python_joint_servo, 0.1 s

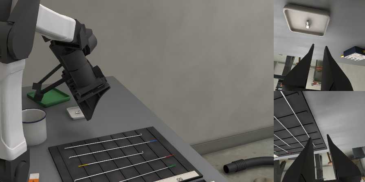R joints 46 6 107 51 110 47, 310 -77 74, 42 -5 -91, 7 100 -2, 28. L joints 39 1 121 32 106 30, 341 109 49, 50 -5 -86, 8 100 -1, 20. Camera 40 -922 536, 41 82 -40, 90 -43 5
right.servo_j([0.808, 0.107, 1.871, 0.891, 1.914, 0.827])
right.gripper.move(0.028)
left.servo_j([0.672, 0.016, 2.109, 0.557, 1.849, 0.529])
left.gripper.move(0.020)

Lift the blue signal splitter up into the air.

right.servo_j([0.933, 0.234, 1.755, 0.904, 1.996, 0.910])
right.gripper.move(0.021)
left.servo_j([0.503, -0.092, 2.199, 0.488, 1.741, 0.309])
